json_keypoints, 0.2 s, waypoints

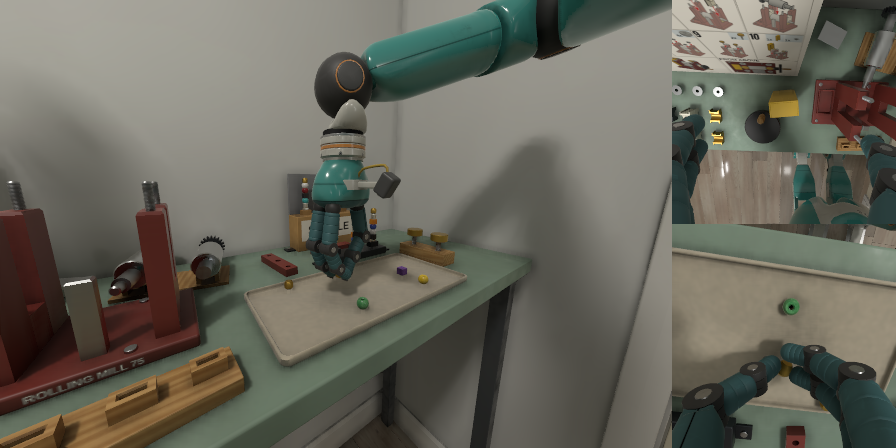R 416 -232 825, 0 0 -100, -19 98 0, 2, tips 0 -11 145, 12 5 145, -12 11 147. L 509 225 1079, 0 0 -100, 0 -100 0, 126, tips 0 75 145, 12 -74 147, -12 -74 147. Base. Head -34 10. Camera 170 -53 944, 81 -55 -18, -56 -83 0
{"right": {"points": [416.4, -232.0, 945.0, 418.4, -242.9, 825.0, 414.0, -220.8, 825.0], "thumb": [0.0, -11.2, 145.5], "index": [11.5, 5.5, 145.4], "middle": [-11.5, 11.3, 146.8]}, "left": {"points": [509.2, 225.2, 1198.7, 509.2, 152.2, 1078.7, 509.1, 298.3, 1078.7], "thumb": [0.0, 75.1, 145.4], "index": [11.5, -74.0, 146.6], "middle": [-11.5, -74.0, 146.6]}, "base": [0.0, 0.0, 0.000], "head": [-0.599, 0.183]}

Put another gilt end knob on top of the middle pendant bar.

{"right": {"points": [417.8, -231.7, 946.0, 418.6, -240.8, 825.9, 414.7, -221.2, 826.1], "thumb": [0.0, -8.2, 144.3], "index": [11.5, 5.2, 144.9], "middle": [-11.5, 5.6, 144.8]}, "left": {"points": [509.1, 225.3, 1199.2, 509.2, 152.2, 1079.2, 509.2, 298.3, 1079.2]}}
